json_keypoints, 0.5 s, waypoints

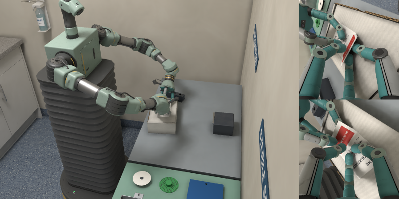R 500 74 96, -12 69 -72, 13 -71 -70, 13, tips 0 -15 147, 11 7 146, -13 7 146. L 489 127 99, 1 -82 -57, -87 27 -41, 15, tips 0 15 147, 13 -8 147, -13 -8 147. Base. Camera 906 -1306 1191, -27 77 -58, 95 31 -4
{"right": {"points": [514.9, -8.0, 182.6, 498.2, 85.8, 107.8, 502.5, 62.8, 85.1], "thumb": [0.0, -15.2, 147.0], "index": [11.0, 7.0, 145.7], "middle": [-12.6, 7.5, 145.9]}, "left": {"points": [487.4, 225.1, 167.6, 473.9, 131.4, 91.8, 504.0, 122.0, 106.0], "thumb": [0.0, 15.4, 146.9], "index": [13.1, -7.7, 146.7], "middle": [-13.2, -7.8, 146.6]}, "base": [0.0, 0.0, 0.000]}

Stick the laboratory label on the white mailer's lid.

{"right": {"points": [514.3, -8.5, 175.3, 495.8, 92.0, 107.0, 502.7, 54.4, 70.4], "thumb": [0.0, -15.1, 147.0], "index": [24.1, 21.1, 151.9], "middle": [-17.7, 18.2, 149.1]}, "left": {"points": [486.4, 238.0, 167.3, 472.9, 144.3, 91.6, 502.8, 134.9, 105.7], "thumb": [0.0, 15.5, 146.8], "index": [13.0, -7.6, 146.7], "middle": [-13.2, -7.7, 147.0]}, "base": [0.1, -0.1, 0.000]}
